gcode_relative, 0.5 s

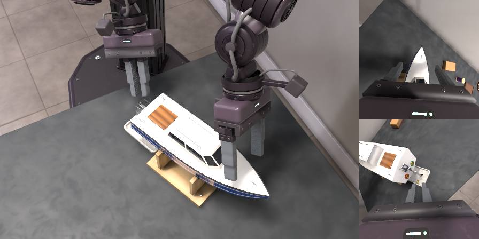R 439 242 67, 54 31 -78, 9 -95 -31, 13. L 565 486 132, 51 26 -82, 84 -35 41, 85. Camera 915 474 781, -51 -16 -85, -31 95 1

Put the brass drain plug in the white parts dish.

T1 G91 G1 X0.5 Y-0.1 Z0.3
T2 G91 G1 X0.4 Y0.3 Z-0.5
